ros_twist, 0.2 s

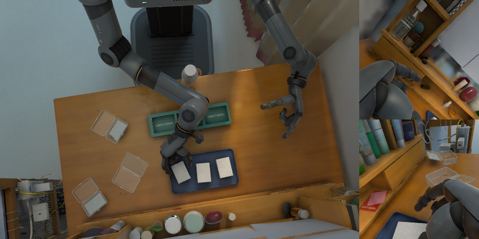R 631 2 61, 65 24 -73, 25 -96 -10, 36, tips 17 10 124, 27 82 125, 6 44 75, -13 40 67. L 501 330 134, 53 -83 -18, -83 -55 8, 71, tips 17 13 122, 29 -105 124, 6 -44 75, -13 -40 67. Base. Camera 688 4 1449, -16 1 -99, 5 100 0

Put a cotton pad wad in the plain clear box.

right_twist: {linear: {x: 0.028, y: 0.007, z: -0.104}, angular: {x: 0.00, y: 0.00, z: 0.00}}
right_gripper: {position: 0.036}
right_thumb: {thumb_x: 0.000, thumb_y: 0.000, thumb_z: 0.000}
right_index: {index_x: 0.000, index_y: 0.000, index_z: 0.000}
right_middle: {middle_x: 0.000, middle_y: 0.000, middle_z: 0.000}
right_ring: {ring_x: 0.000, ring_y: 0.000, ring_z: 0.000}
left_twist: {linear: {x: 0.000, y: 0.000, z: 0.000}, angular: {x: 0.00, y: 0.00, z: 0.00}}
left_gripper: {position: 0.071}
left_thumb: {thumb_x: 0.000, thumb_y: 0.000, thumb_z: 0.000}
left_index: {index_x: 0.000, index_y: 0.000, index_z: 0.000}
left_middle: {middle_x: 0.000, middle_y: 0.000, middle_z: 0.000}
left_ring: {ring_x: 0.000, ring_y: 0.000, ring_z: 0.000}
cmd_vel: {linear: {x: 0.000, y: 0.000}, angular: {z: 0.00}}
